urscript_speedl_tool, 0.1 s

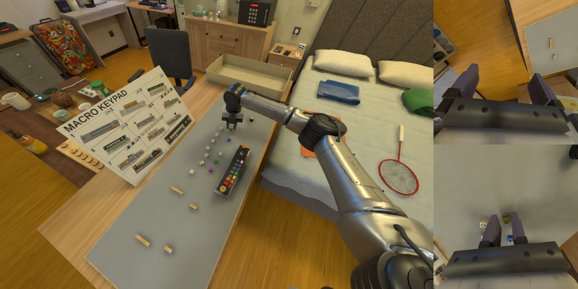R 73 527 498, 0 100 0, 99 0 -15, 22. L -449 232 -108, 0 100 0, 87 0 50, 94. Base. Head -30 54. Camera 570, 0 81 58, 100 0 0

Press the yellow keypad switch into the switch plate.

speedl(in_tool([0.000, -0.001, 0.044, -0.01, -0.01, -0.06]), a=5) # right
rq_move(195) # right
speedl(in_tool([0.000, 0.000, 0.000, 0.00, 0.00, 0.00]), a=5) # left
rq_move(0) # left
set_base([0.000, 0.000, 0.00])
set_head([0.00, 0.00])
